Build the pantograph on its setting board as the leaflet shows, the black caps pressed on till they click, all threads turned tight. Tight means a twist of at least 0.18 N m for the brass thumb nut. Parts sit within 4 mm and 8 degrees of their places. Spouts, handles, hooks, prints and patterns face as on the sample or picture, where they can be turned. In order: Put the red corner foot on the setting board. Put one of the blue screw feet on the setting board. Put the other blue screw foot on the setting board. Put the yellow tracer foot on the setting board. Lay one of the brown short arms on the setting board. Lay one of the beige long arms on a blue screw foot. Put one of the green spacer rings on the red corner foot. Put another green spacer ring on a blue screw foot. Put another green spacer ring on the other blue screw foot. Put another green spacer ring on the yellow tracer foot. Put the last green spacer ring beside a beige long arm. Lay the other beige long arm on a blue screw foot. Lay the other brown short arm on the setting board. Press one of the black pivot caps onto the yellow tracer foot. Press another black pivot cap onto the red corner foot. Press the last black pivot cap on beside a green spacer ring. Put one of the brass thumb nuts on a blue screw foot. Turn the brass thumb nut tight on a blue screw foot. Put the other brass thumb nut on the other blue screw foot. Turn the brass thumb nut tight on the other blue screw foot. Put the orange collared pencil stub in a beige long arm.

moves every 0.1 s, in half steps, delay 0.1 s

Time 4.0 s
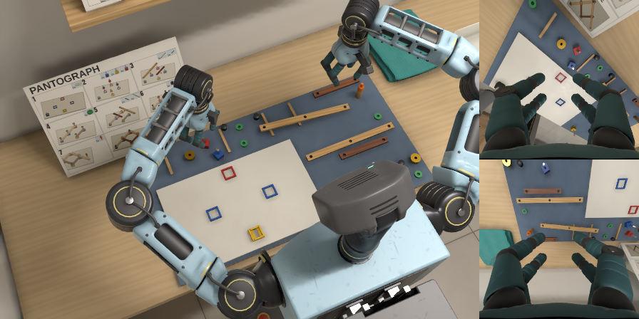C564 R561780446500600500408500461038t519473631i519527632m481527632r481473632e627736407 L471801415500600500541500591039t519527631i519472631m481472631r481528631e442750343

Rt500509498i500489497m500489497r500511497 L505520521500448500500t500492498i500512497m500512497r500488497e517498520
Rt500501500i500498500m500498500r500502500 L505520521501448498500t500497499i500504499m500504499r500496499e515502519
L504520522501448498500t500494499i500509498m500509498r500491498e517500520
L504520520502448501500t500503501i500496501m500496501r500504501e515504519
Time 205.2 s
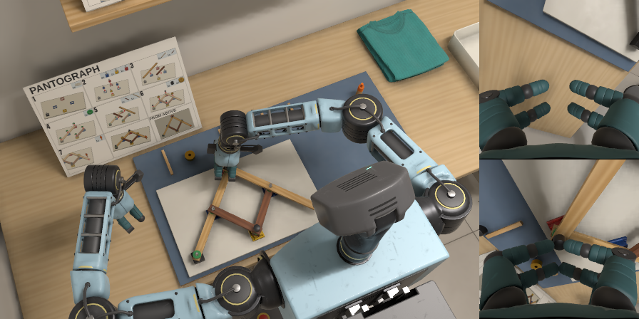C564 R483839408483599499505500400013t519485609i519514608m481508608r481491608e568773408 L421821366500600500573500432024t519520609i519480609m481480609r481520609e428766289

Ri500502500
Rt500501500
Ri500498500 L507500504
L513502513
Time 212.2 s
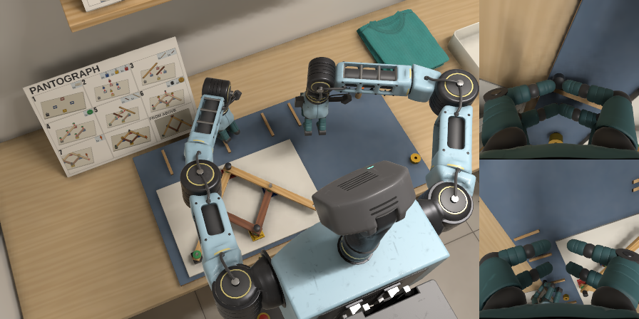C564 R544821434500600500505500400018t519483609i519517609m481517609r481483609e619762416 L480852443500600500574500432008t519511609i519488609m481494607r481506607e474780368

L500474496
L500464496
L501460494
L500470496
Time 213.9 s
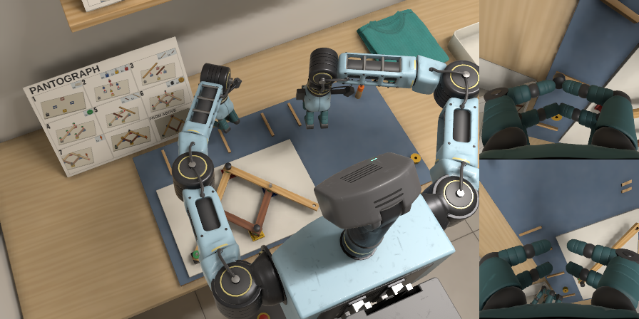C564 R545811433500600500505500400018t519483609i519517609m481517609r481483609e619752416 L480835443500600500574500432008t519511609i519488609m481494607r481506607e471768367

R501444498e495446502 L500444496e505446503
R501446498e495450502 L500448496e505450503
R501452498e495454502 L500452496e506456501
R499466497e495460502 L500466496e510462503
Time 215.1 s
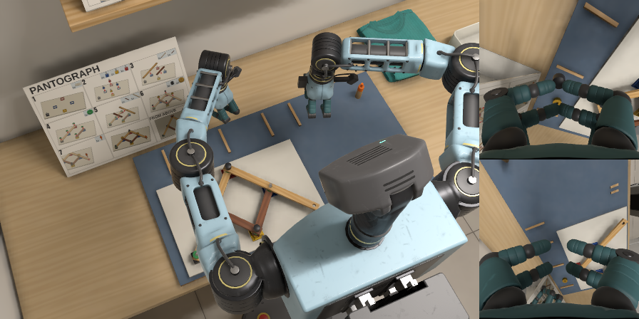C564 R544799434500600500505500400018t519483609i519517609m481517609r481483609e619738416 L480823443500600500573500432008t519511609i519488609m481494607r481506607e471754367

L441508448501534498500
L429510431501544498500
L427512418500548500500
L429512406500550500500
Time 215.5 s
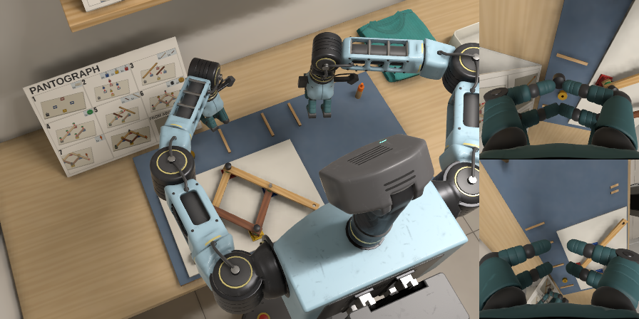C564 R545799434500600500505500400018t519483609i519517609m481517609r481483609e619738416 L472824436500600501561501421008t519511609i519488609m481494607r481506607e460754361

L433512397498552499500
L439512384498552499500
L448512373498550499500
L458512365498546499500
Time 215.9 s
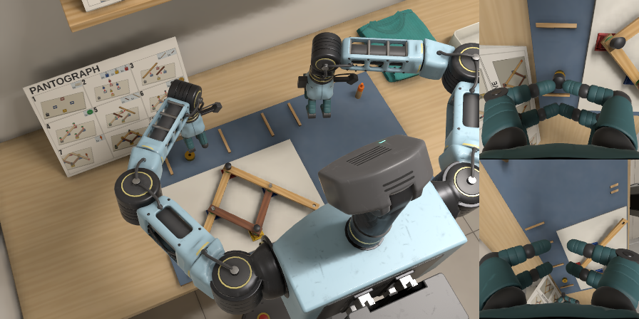C564 R544799434500600500505500400018t519483609i519517609m481517609r481483609e619738416 L462826421500600501537501407008t519511609i519488609m481494607r481506607e444753348

L468510359498542499500
L481508356498538499500
L491508352498534499500
L503508352497530501500
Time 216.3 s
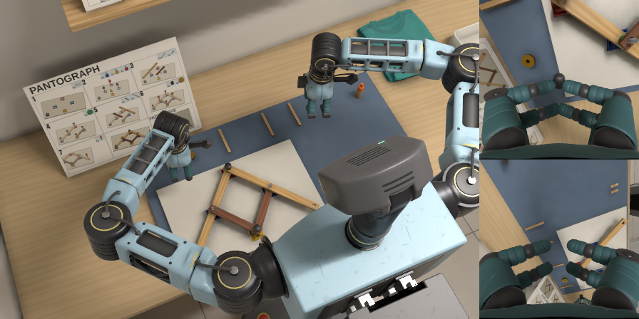C564 R544798433500600500505500400018t519483609i519517609m481517609r481483609e619738416 L455828400500600502514501401008t519511609i519488609m481494607r481506607e432752329

L510506351497526501500
L518506352497522501500
L524504353498518499500
L529504358498516499500
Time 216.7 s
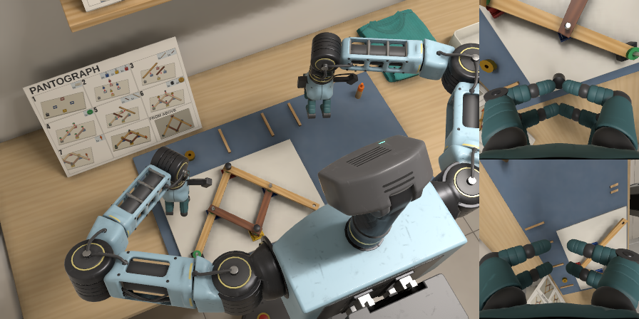C564 R544798433500600500505500400018t519483609i519517609m481517609r481483609e619738416 L456829380500600501500501400008t519511609i519488609m481494607r481506607e427750309

L531506363496514498500
L528510378496512498500
L524512398498510499500
L517518430
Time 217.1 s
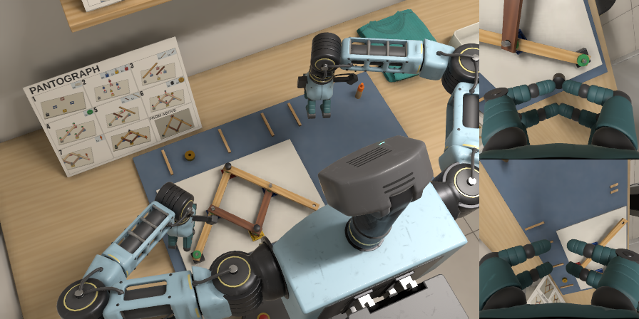C564 R544798433500600500505500400018t519483609i519517609m481517609r481483609e619738416 L460830355500600501490501401008t519511609i519488609m481494607r481506607e428749290

L511520461
L506516483
hold
L502502496497500501500
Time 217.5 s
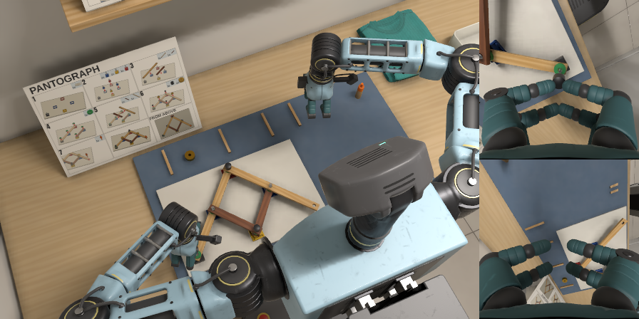C564 R544798433500600500505500400018t519483609i519517609m481517609r481483609e619738416 L462833347500600501487501401008t519511609i519488609m481494607r481506607e430748284

hold
hold
L501500498500500500500
hold
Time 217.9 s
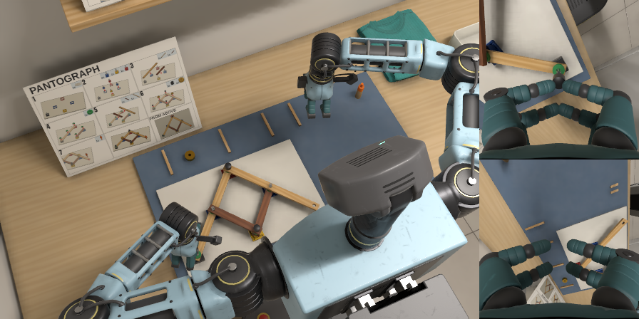C564 R544798433500600500505500400018t519483609i519517609m481517609r481483609e619738416 L462834346500600500487500401008t519511609i519488609m481494607r481506607e430748284

hold
hold
L503498499
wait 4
L504500502
hold
hold
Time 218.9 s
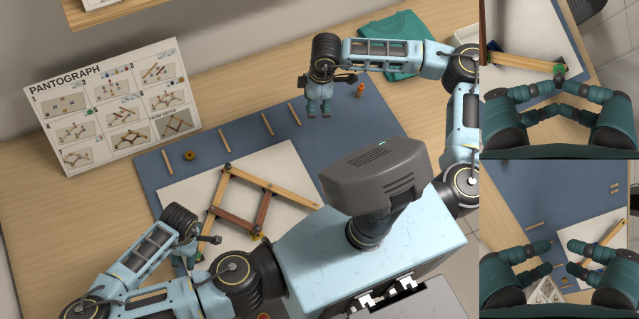C564 R544798433500600500505500400018t519483609i519517609m481517609r481483609e619738416 L462834346500600500487500401008t519511609i519488609m481494607r481506607e429748284

hold
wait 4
L504508497
L504518496
L504526496
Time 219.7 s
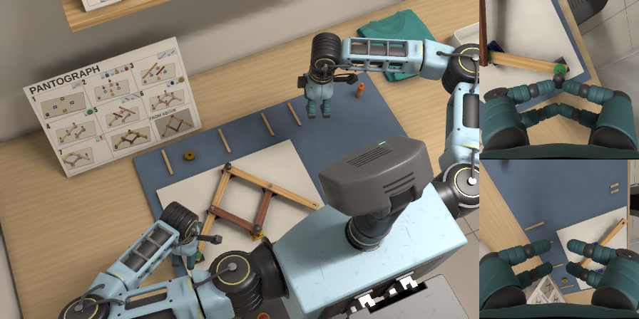C564 R544798433500600500505500400018t519483609i519517609m481517609r481483609e619738416 L463834347500600500487500401008t519511609i519488609m481494607r481506607e429748285

L504526496
L503522499
L503518499
L501512498
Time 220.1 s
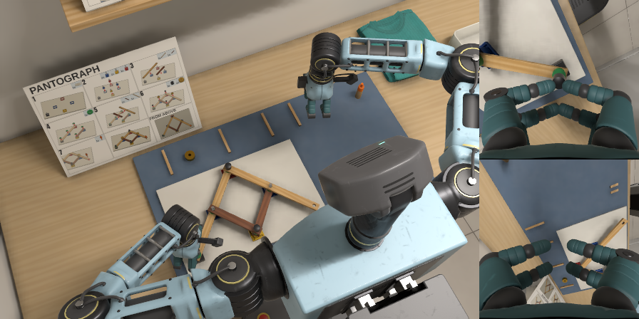C564 R544798433500600500505500400018t519483609i519517609m481517609r481483609e619738416 L463838346500600500487500401008t519511609i519488609m481494607r481506607e429749286

hold
L501502498
hold
hold
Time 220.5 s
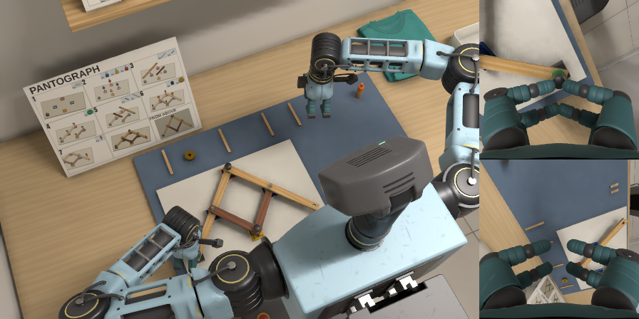C564 R544798433500600500505500400018t519483609i519517609m481517609r481483609e619738416 L463840346500600500487500401008t519511609i519488609m481494607r481506607e429750287

L503504499
L503510499
L503514499
L503514499
L501516498
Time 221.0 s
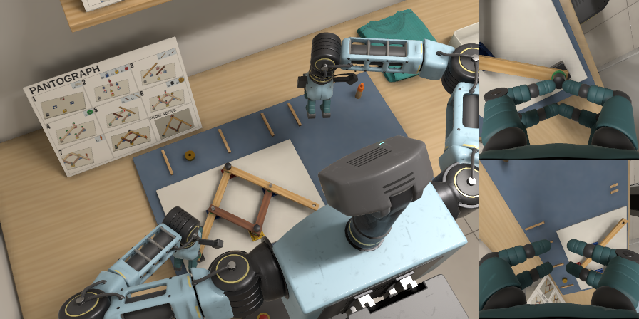C564 R544798433500600500505500400018t519483609i519517609m481517609r481483609e619738416 L463841346500600500487500401008t519511609i519488609m481494607r481506607e429750288

L501520498
L501524498500500500500
L503526499i500508496
hold
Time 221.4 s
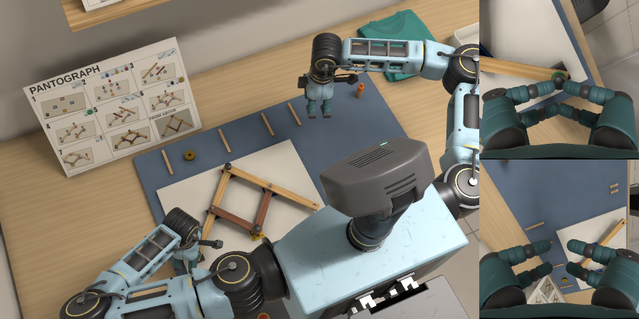C564 R544798433500600500505500400018t519483609i519517609m481517609r481483609e619738416 L463842346501600500487500401008t519512607i519488607m481494607r481506607e429750288

hold
L503514499
L503504499
L501496498
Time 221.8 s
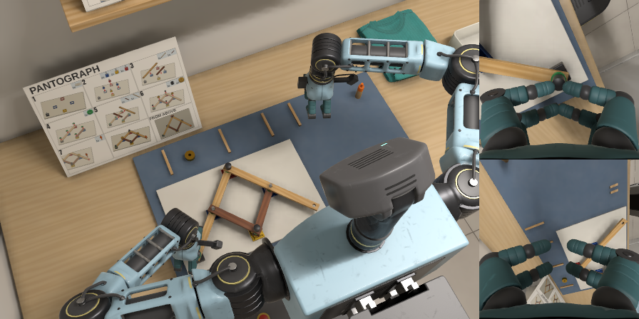C564 R544798433500600500505500400018t519483609i519517609m481517609r481483609e619738416 L463842346502600500487501401008t519512606i519487605m481494607r481506607e429750288

L503490499
L503488499
L503488499
hold
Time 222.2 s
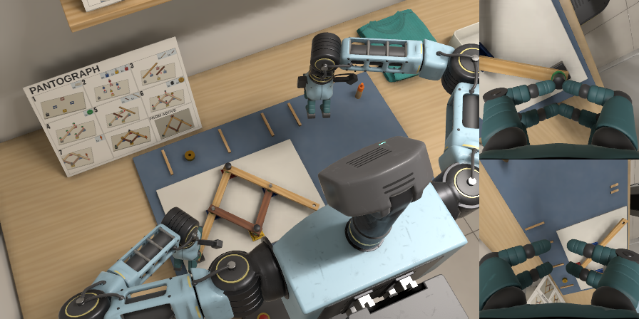C564 R544799434500600500505500400018t519483609i519517609m481517609r481483609e619738416 L463841346502600500487500401008t519511608i519488608m481494607r481506607e429750287

Lt500494495i500509493
hold
hold
hold
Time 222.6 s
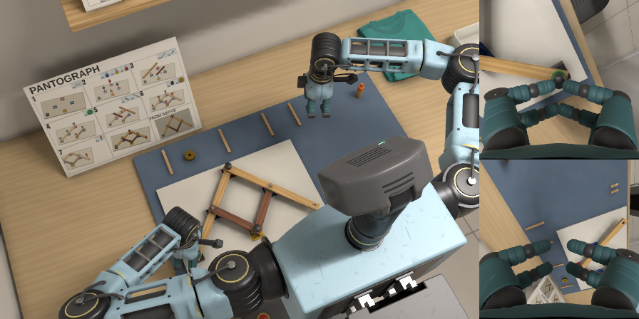C564 R544798433500600500505500400018t519483609i519517609m481517609r481483609e619738416 L463840346500600500487500401008t519511609i519488609m481494607r481506607e429750287

hold
hold
hold
L503500499
L503504499
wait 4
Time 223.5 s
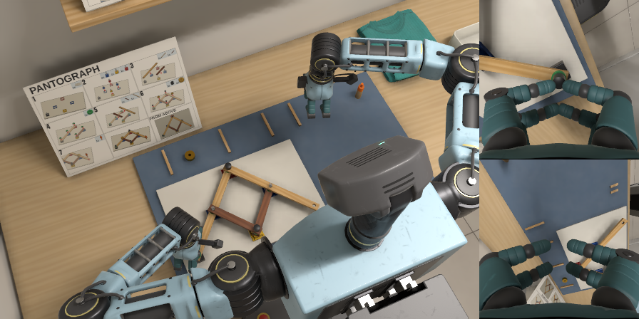C564 R544798433500600500505500400018t519483609i519517609m481517609r481483609e619738416 L463841346501600500487500401008t519512609i519488609m481494607r481506607e429750288

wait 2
Rt500498503i500502503m500502503r500498503
Rt500488513i500512513m500512513r500488513
Rt500472521i500530522m500530522r500470522
Rt500461520i500542520m500542520r500458520
Rt500463510i500538511m500538511r500462511
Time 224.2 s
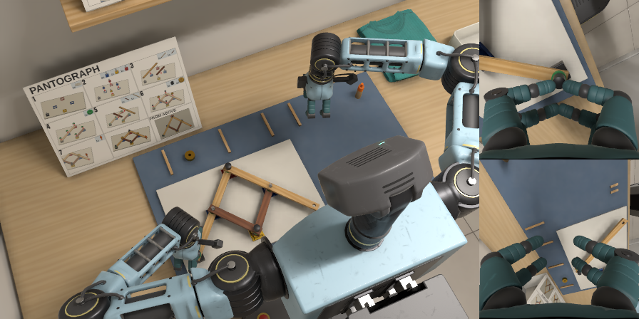C564 R544798433500600500505500400052t519465626i519533625m481533625r481467625e619738416 L463841346501600500487500401008t519512609i519488609m481494607r481506607e429750288

Ri500523503m500523503r500477503
Rt500489499i500512499m500512499r500487499
Lr500496496
Rr500497500 Lt500494496
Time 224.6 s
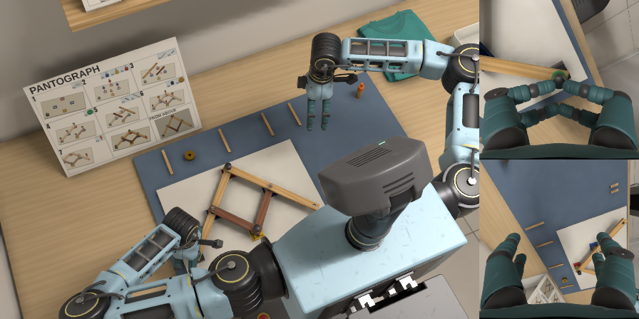C564 R544798433500600500505500400112t519434631i519564631m481564631r481436631e619738416 L463841346501600500487500401008t519512609i519488609m481494607r481506607e429750288

Rt500512500i500488500m500488500r500512500 Lt500497498i500505497m500502498r500499498
Rm500488500 Lt500500499i500500499m500498500r500502500
Rm500489500 Lt500502500i500498500m500496500r500504500
Rt500510499i500490499m500490499r500510499 Lt500505500i500495500m500494500r500505500
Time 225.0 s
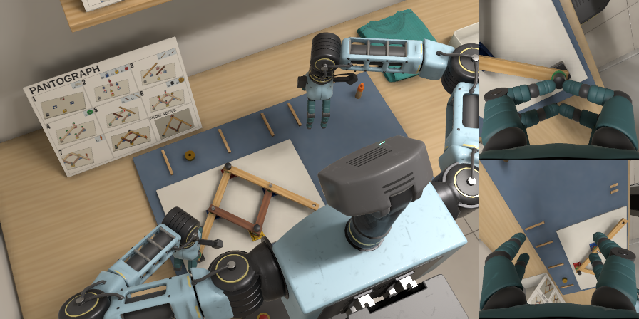C564 R544798433500600500505500400095t519445632i519556632m481556632r481444632e619738416 L463841346501600500487500401008t519512609i519488609m481493607r481507607e429750288

Rt500511500i500489500m500489500r500511500 Lt500507501i500493501m500490501r500510501
Rt500511500i500489500m500489500r500512500 Lt500504500i500496500m500491501
Rt500512500i500488500m500488500r500512500 Li500498500m500493501
Rt500511500i500489500m500489500r500512500 Lr500504501
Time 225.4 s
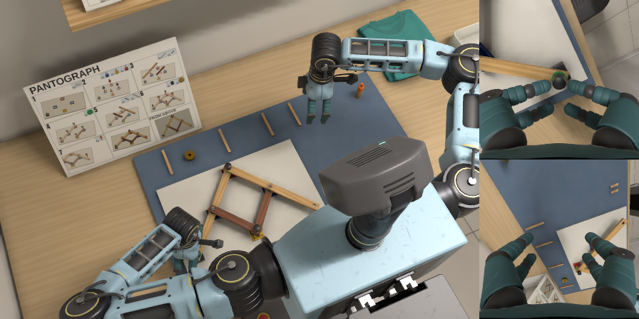C564 R544798433500600500505500400072t519456631i519544631m481545631r481456631e619738416 L463841346501600500487500401019t519518609i519483609m481484608r481516608e429750288

Rt500512500i500488500m500489500r500512500 Lr500502501
Rt500512500i500488500m500488500r500512500 Lm500500501r500500501
Rt500512500i500488500m500488500r500512500
Rt500512500i500488500m500488500r500512500
